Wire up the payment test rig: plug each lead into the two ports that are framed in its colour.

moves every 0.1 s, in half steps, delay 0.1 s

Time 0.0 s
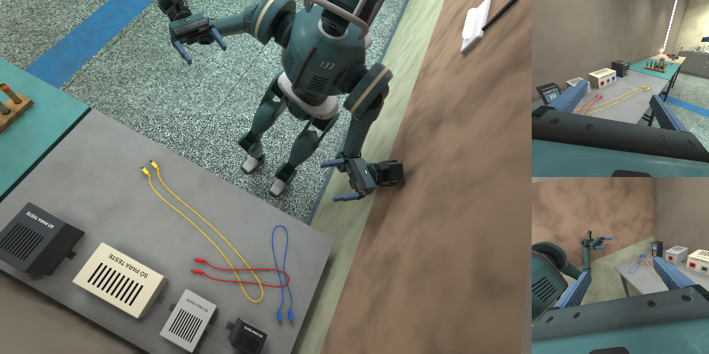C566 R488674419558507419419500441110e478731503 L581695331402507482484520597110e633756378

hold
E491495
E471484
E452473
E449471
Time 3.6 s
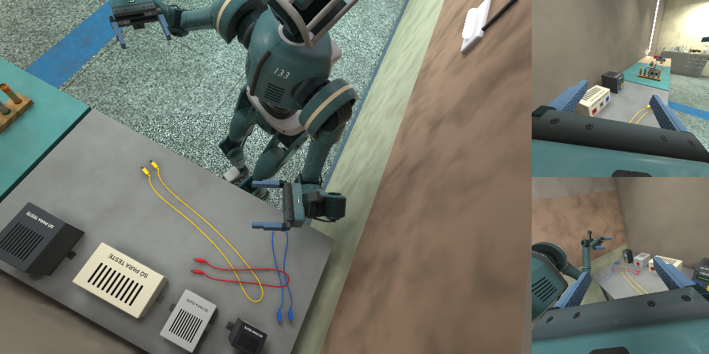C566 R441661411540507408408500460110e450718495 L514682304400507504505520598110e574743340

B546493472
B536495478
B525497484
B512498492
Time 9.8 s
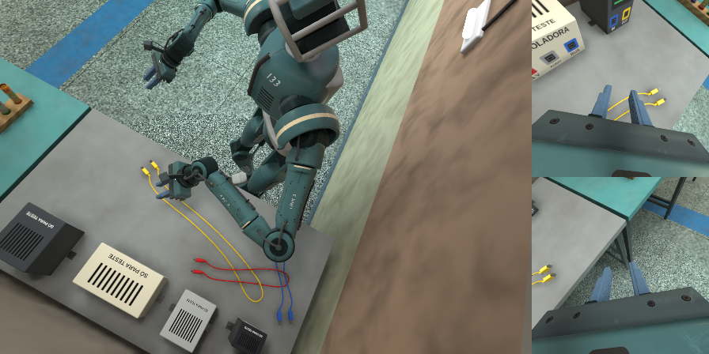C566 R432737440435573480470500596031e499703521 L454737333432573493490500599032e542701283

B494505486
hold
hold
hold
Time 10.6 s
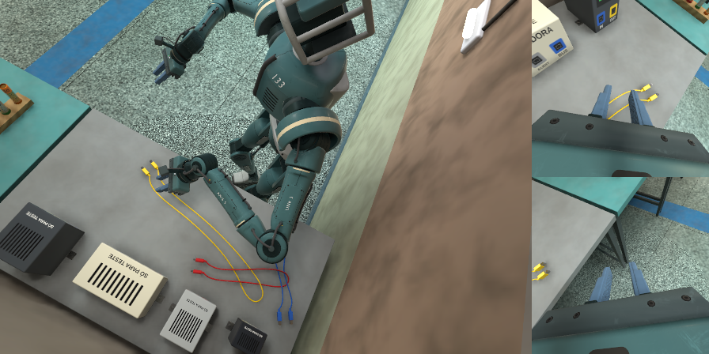C566 R436737444434573482474500597031e503703522 L453737336432573496494500600032e540701282

L520510473500504500500
L538516449500506500500
L554524428500508500500
L566530413500510500500
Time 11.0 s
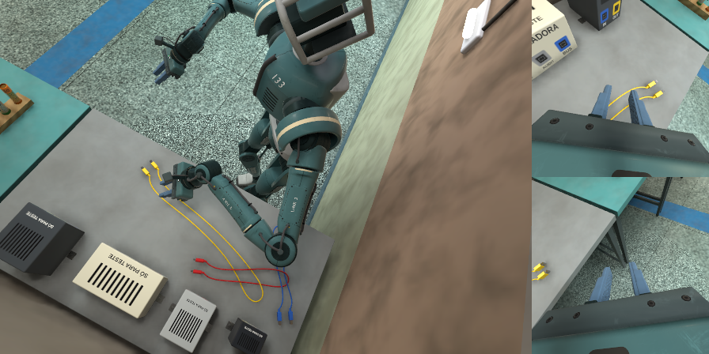C566 R436737444434573482474500597031e503703522 L458739330432573497496500600032e548697279

L574532404500512500500
L574532402500512500500
L574532402500512500500
L574532404500512500500
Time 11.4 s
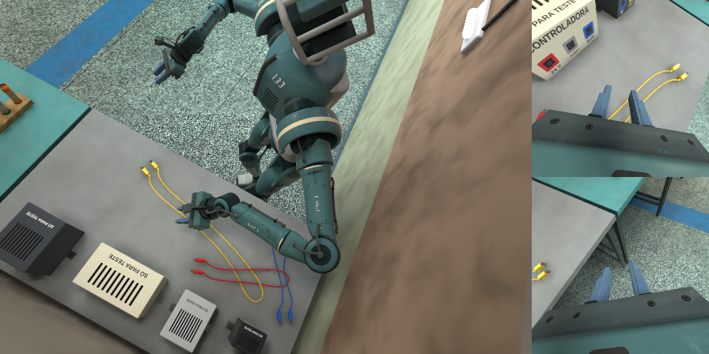C566 R436737444434573482474500597031e503703522 L475747307432573503505500600032e573670274

L574534402500512500500
L569536408500512500500
L564536415500512500500
L544538436500508500500
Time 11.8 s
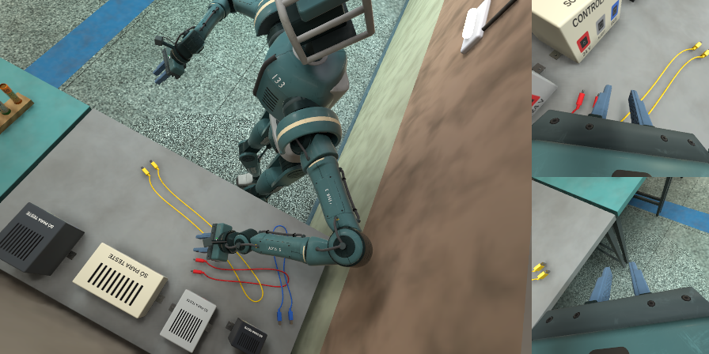C566 R436737444434573482474500597031e503703522 L489754289432573509513500599032e579660276

L525540457500506500500
L509534481
L499522496
L496512499
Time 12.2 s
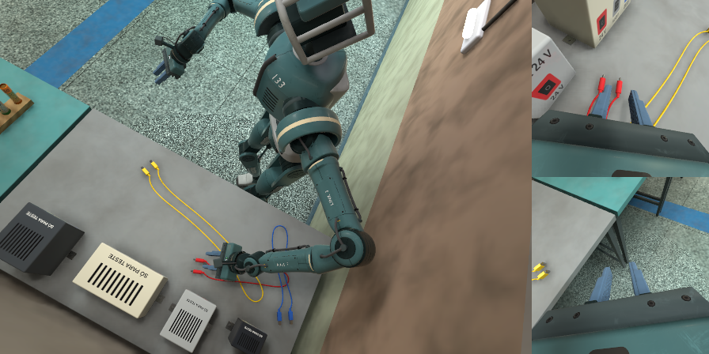C566 R436737444434573482474500597031e503703522 L495762279433573512518500598032e580664276

L498506500
hold
hold
hold
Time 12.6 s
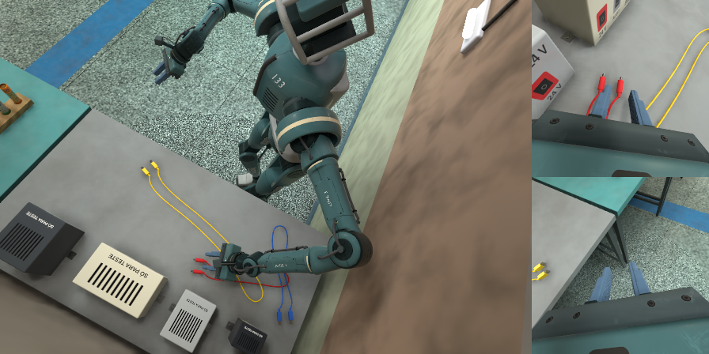C566 R436737444434573482474500597031e503703522 L495763279433573512518500598032e580665275

L496510501500496500500
L491520503500494500500
L485526504500494500500
L483528503500494500500
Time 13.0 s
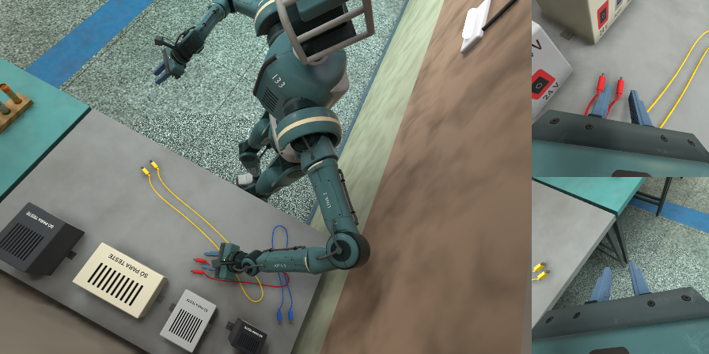C566 R436737444434573482474500597031e503703522 L493767279433573510514500599032e579669275

L483524503
L488516502
L491510503
hold
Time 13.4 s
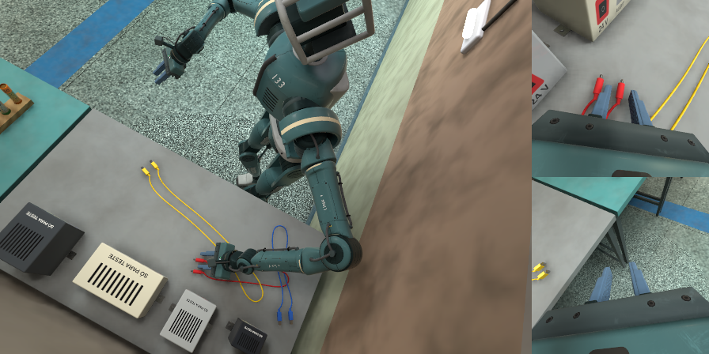C566 R436737444434573482474500597031e503703522 L491770280432573509513500599032e577673275

L498502500
L500502500
L500500500500500500469
L500500500
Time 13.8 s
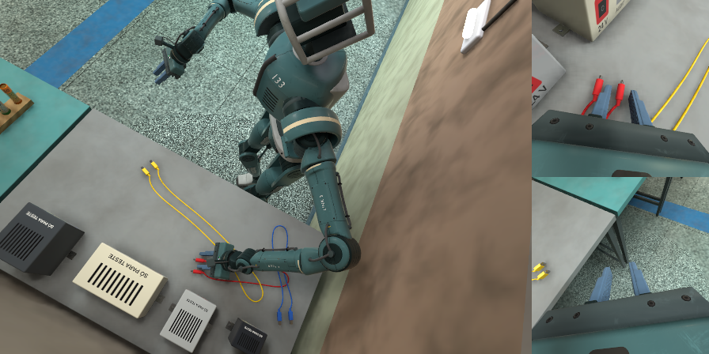C566 R436737444434573482474500597031e503703522 L490771280432573509513500599026e577674275

hold
hold
hold
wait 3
L500490500
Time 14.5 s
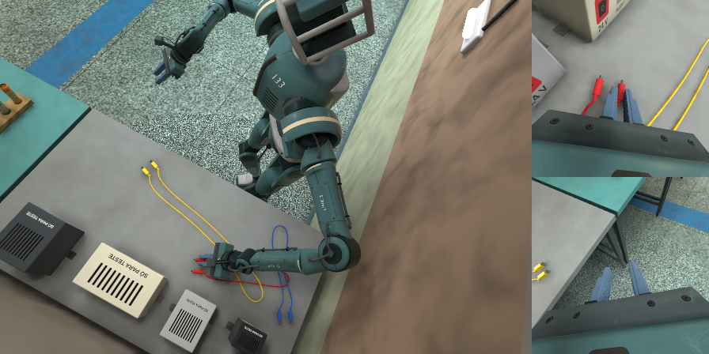C566 R436737444434573482474500597031e503703522 L490771280432573509513500599012e577674275

L498476502500496500500
L489464502500484500500
L477458504500472500500
L464464509500458500500e494506497
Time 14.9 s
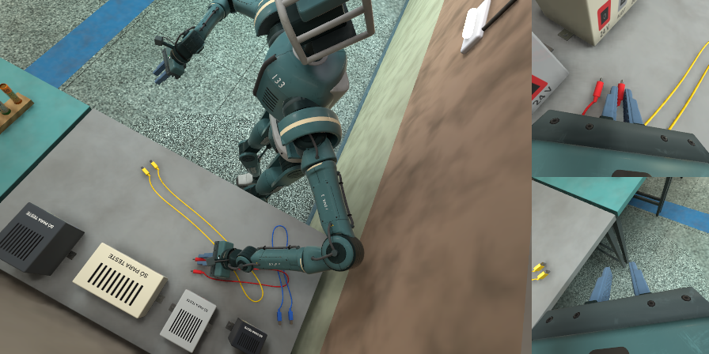C566 R436737444434573482474500597031e503703522 L489767280432573505508500600012e579672275

L456472509500446500500
L448476510502436502500
L446476512502430502500
L447478512500428500500
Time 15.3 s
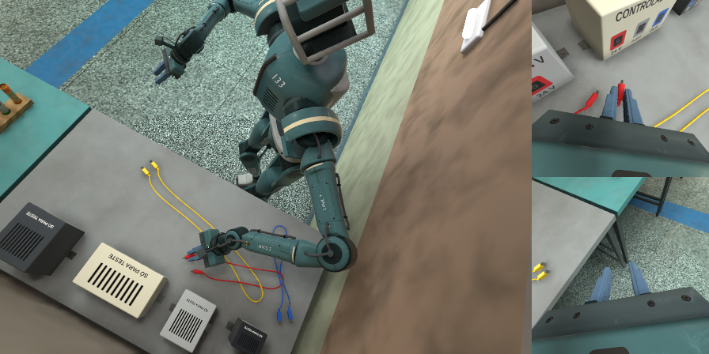C566 R436737444434573482474500597031e503703522 L480760282435573480470500596012e573674274

L451480513500428500500
L456486511500432500500
L456492507500438500500
L462506496500452498500
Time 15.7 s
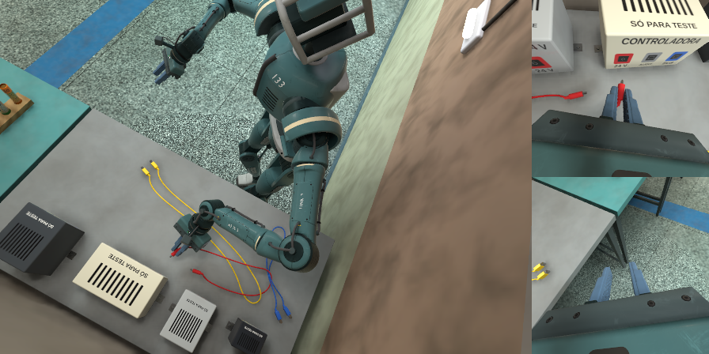C566 R436737444434573482474500597031e503703522 L468755285456573448423499564012e543680276

L470522485500468498500
L477528476500482500500
L484526473
L489514480
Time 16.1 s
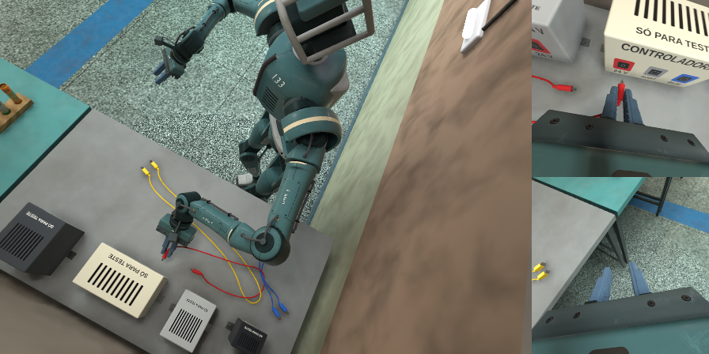C566 R436737444434573482474500597031e503703522 L462760282469573440411500546012e534683279

L494504487
L497500493
hold
hold
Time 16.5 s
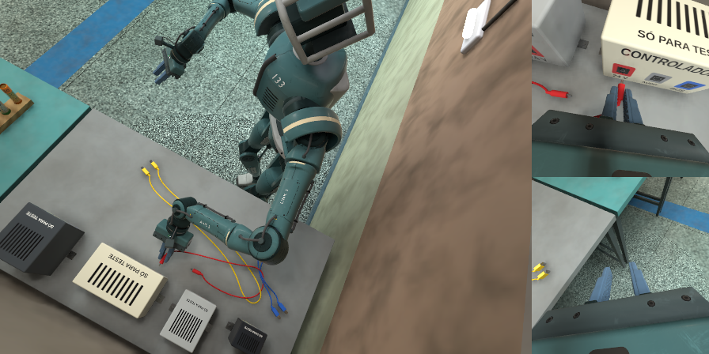C566 R436737444434573482474500597031e503703522 L461761279468573440411500546012e534683279

hold
L500500500
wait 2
L499502494
L498502488
L496502485
L494500487
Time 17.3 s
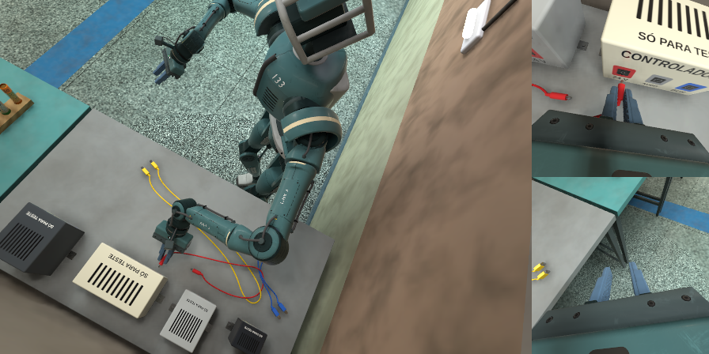C566 R436737444434573482474500597031e503703522 L460761278468573440411500546012e534683279

L494500489
L494500489
L494500489
L495500491
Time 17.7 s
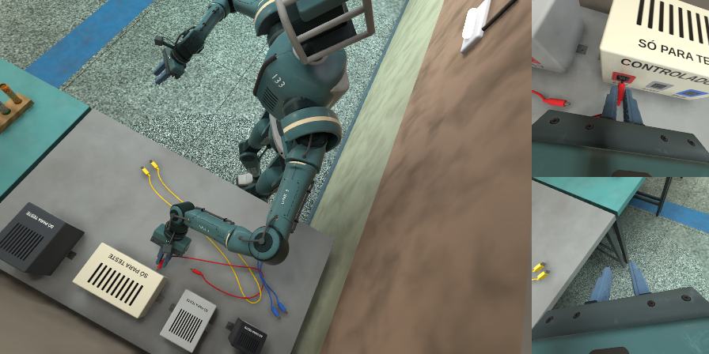C566 R436737444434573482474500597031e503703522 L459761275469573440411500546012e534683279

L495498493
hold
hold
hold
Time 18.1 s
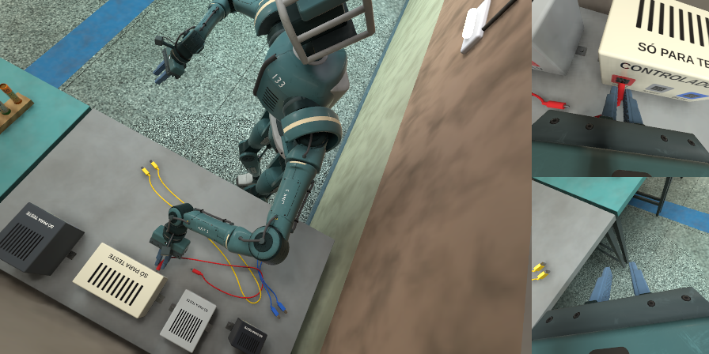C566 R436737444434573482474500597031e503703522 L459761274469574440411500546012e534683279

L494500489498500502500
L491498482
L489498478
L486498473495500503500
L488500476
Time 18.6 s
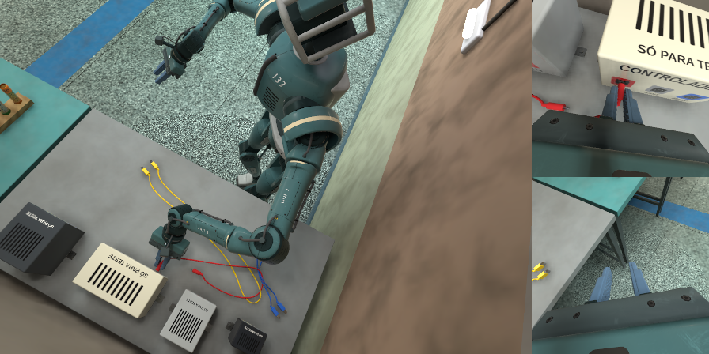C566 R436737444434573482474500597031e503703522 L458761273469574440411500546012e534683279

L491500482
L495500491
L500500500498500502500
L502500502
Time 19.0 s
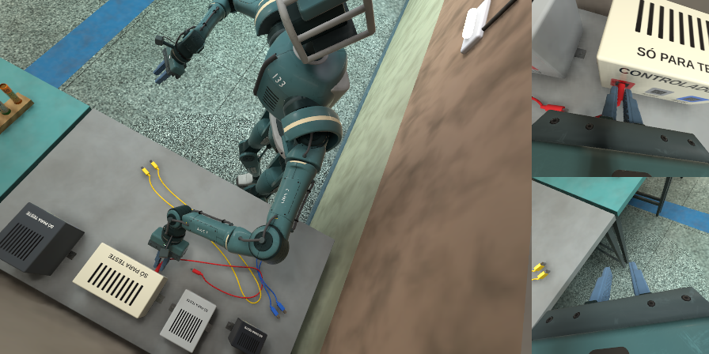C566 R436737444434573482474500597031e503703522 L458761273469573440411500546012e534683279

hold
hold
L502500502500500500512
hold
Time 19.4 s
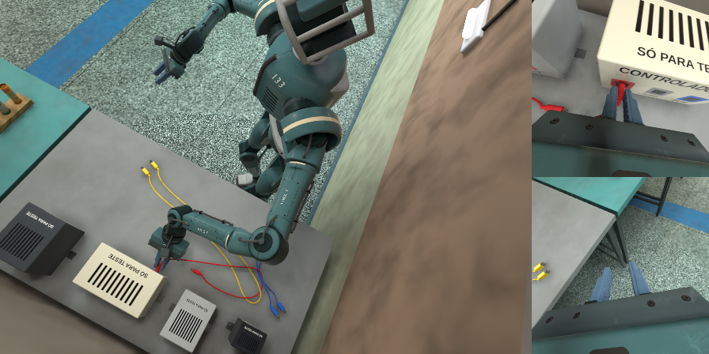C566 R436737444434573482474500597031e503703522 L458761273468573440411500546012e534683279

hold
hold
L501494504500500500508
L506484511
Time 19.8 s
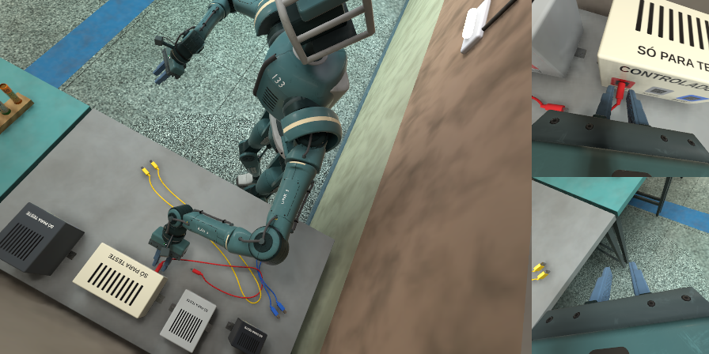C566 R436737444434573482474500597031e503703522 L458761273468573440411500546028e534683279

L514468527
L522450542
L532444543500508500500
L542454531500520500500
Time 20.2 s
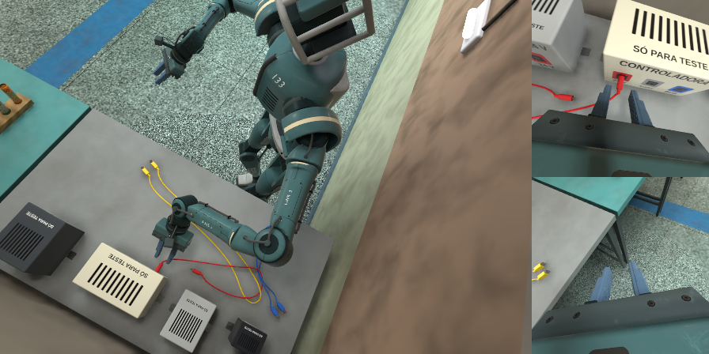C566 R436737444434573482474500597031e503703522 L463752281467573440413500548032e539680277

L553474508500540498500
L563500484500560498500
L572518469502572498500
L577528463503578496500
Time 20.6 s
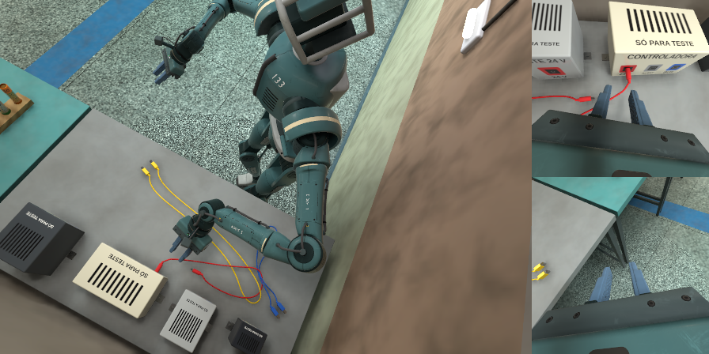C566 R436737444434573482474500597031e503703522 L476750279447574459438500579032e565675273

L570526467500572498500
L559522473500558500500
L548520479500550498500
L539518482500542498500
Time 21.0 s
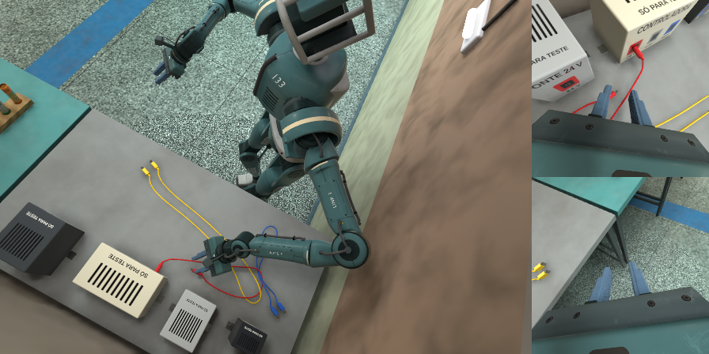C566 R436737444434573482474500597031e503703522 L488755274436575484475500597032e583671276

L524514488500528500500
L511512494500516500500
L504512499500512500500
L507512495500510500500
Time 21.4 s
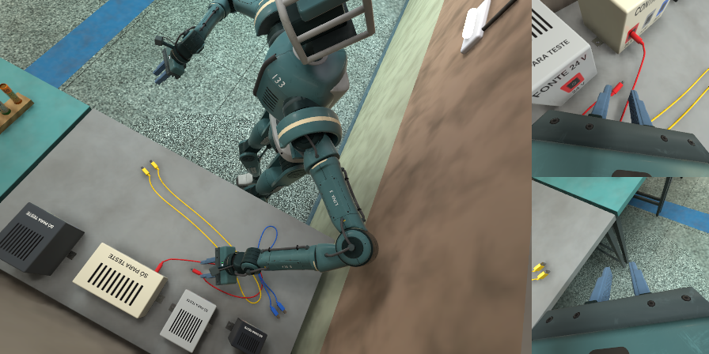C566 R436737444434573482474500597031e503703522 L493758271434575496494500600032e584665277

L509512491498510500500
L507512493498510500500
L502514500502508500500
L500518502502506500500
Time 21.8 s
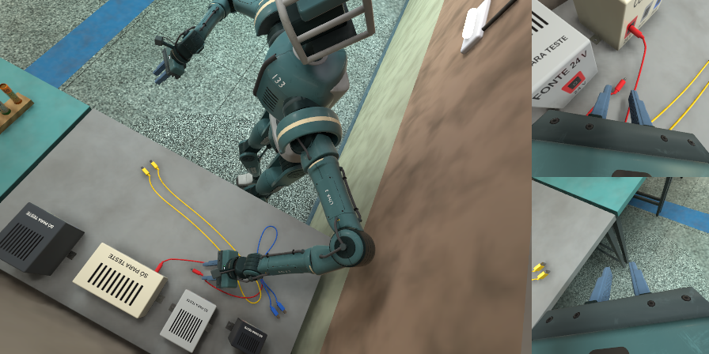C566 R436737444434573482474500597031e503703522 L495761270434575501502500600032e578661275

L500518500
L498510500
L500506500
hold
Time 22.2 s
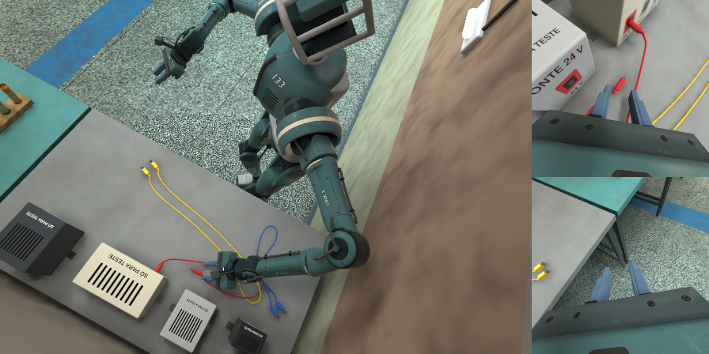C566 R436737444434573482474500597031e503703522 L494763270434575502503500600032e576662275

hold
L494510501
L486518502
L478528501
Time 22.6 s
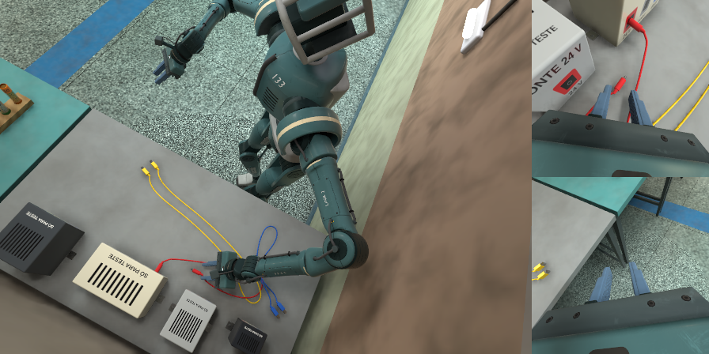C566 R436737444434573482474500597031e503703522 L493765270434575502503500600032e576663275

L473532502
L480526501
L488514500
L494506499
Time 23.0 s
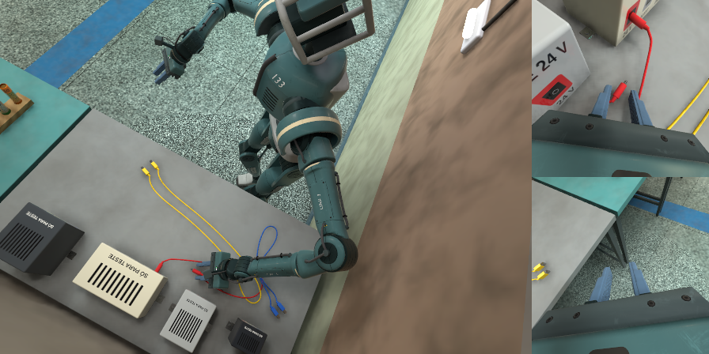C566 R436737444434573482474500597031e503703522 L489770270434575502503500600032e573671274

L496504499
hold
hold
L500500500500500498469
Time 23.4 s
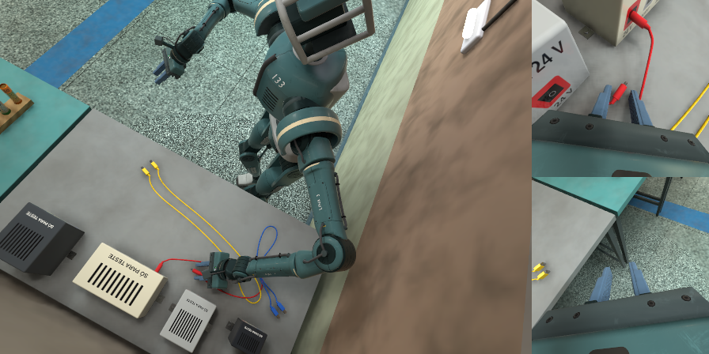C566 R436737444434573482474500597031e503703522 L488771271434575502503500600032e573672274

hold
hold
hold
hold
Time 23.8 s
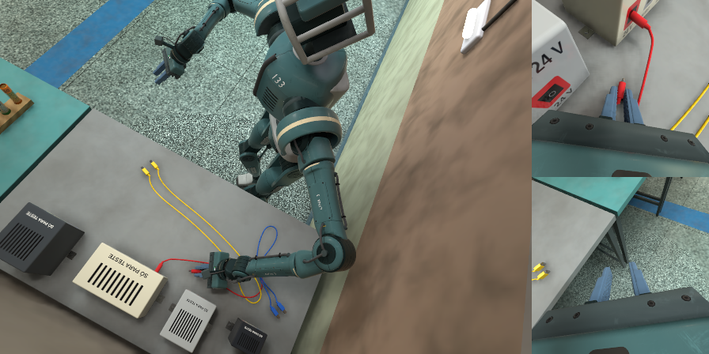C566 R436737444434573482474500597031e503703522 L488771271434575502503500600012e572672274

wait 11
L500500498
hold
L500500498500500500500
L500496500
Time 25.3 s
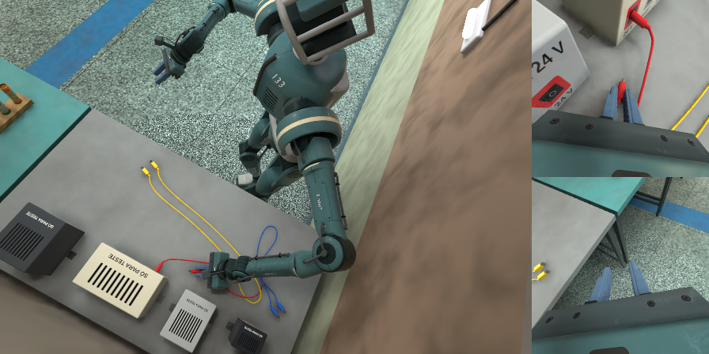C566 R436737444434573482474500597031e503703522 L488771270434575502503500600012e572672274

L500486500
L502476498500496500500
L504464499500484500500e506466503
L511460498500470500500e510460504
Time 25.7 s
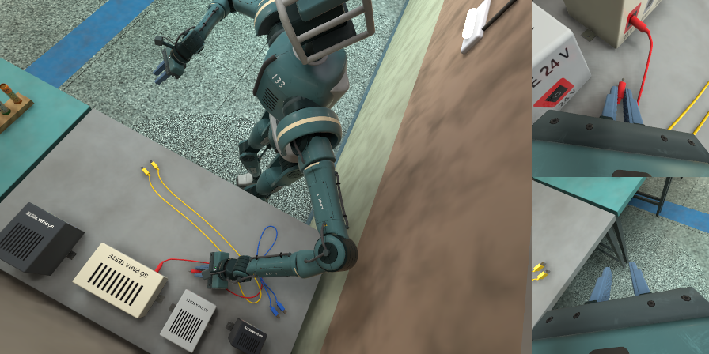C566 R436737444434573482474500597031e503704522 L489768270435576501501500600012e573669274

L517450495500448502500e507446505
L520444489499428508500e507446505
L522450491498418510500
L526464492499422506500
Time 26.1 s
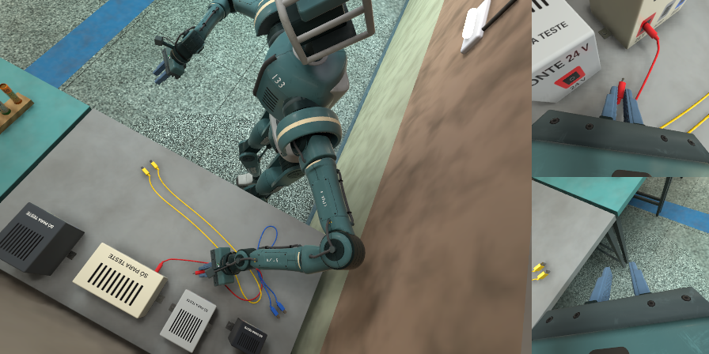C566 R436737444434573482474500597031e503703522 L493761269438576478467500594012e574661275

L534480491500428500500
L534486491500432500500
L530494489500440500500
L521506485500450500500
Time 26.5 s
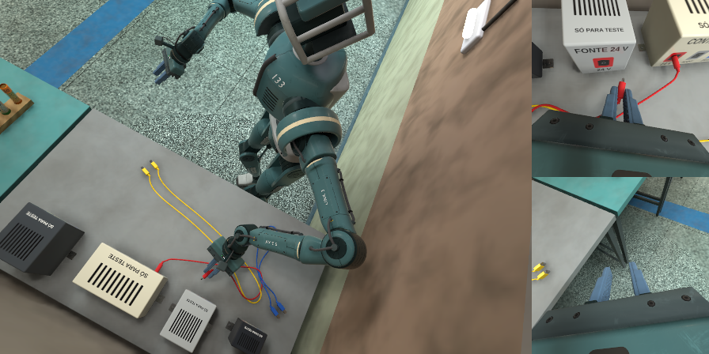C566 R436737444434573482474500597031e503703522 L499756268454575453428500569012e574662275

L508518477500466500500
L496528471500480500500
L490526472
L489516478500498500500
